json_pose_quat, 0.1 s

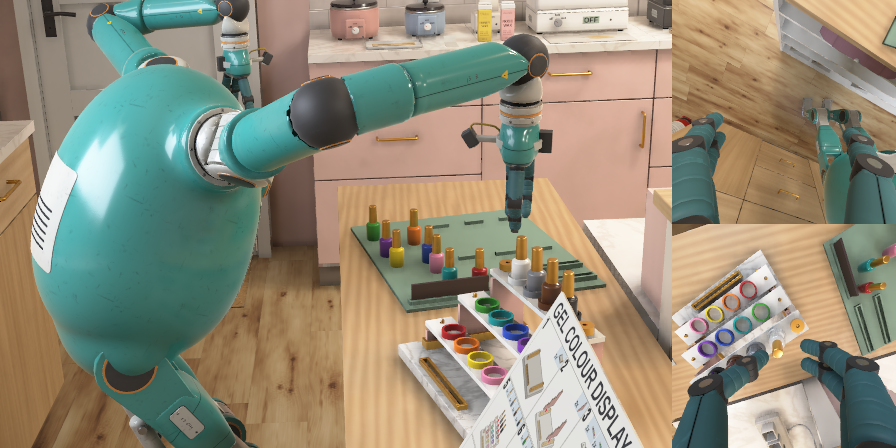R 387 -526 234, 3 7 -100, 62 78 8, 34, tips 0 -26 145, 12 26 146, -12 26 146. L 265 349 218, 0 0 -100, 0 -100 0, 126, tips 0 75 145, 12 -74 147, -12 -74 147. Base. Camera -430 -1718 750, 38 86 -34, 91 -42 -4
{"right": {"position": [0.387, -0.526, 0.234], "rotation": [0.003, 0.327, 0.944, 0.040], "gripper": 0.034, "thumb": [0.000, -0.026, 0.145], "index": [0.012, 0.026, 0.146], "middle": [-0.012, 0.026, 0.146]}, "left": {"position": [0.265, 0.349, 0.218], "rotation": [0.001, 1.000, 0.000, 0.000], "gripper": 0.126, "thumb": [0.000, 0.075, 0.145], "index": [0.012, -0.074, 0.147], "middle": [-0.012, -0.074, 0.147]}, "base": [0.000, 0.000, 0.000]}

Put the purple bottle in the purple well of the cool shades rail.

{"right": {"position": [0.390, -0.468, 0.236], "rotation": [0.003, 0.322, 0.946, 0.040], "index": [0.012, 0.025, 0.146]}}
